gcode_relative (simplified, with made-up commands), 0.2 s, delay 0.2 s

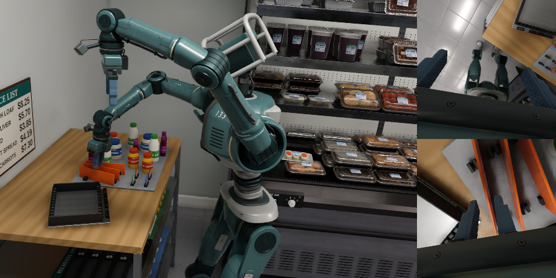R 502 -359 89, 11 -8 -99, -62 -78 0, 24. L 481 124 520, 0 0 -100, 0 -100 0, 110. Base. Camera 573 1338 850, -29 -89 -35, -96 28 7

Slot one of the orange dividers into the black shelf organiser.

T1 G91 G1 X-0.2 Y0.5 Z-7.4 A-0.3 B-0.1 C0.0 S1.8
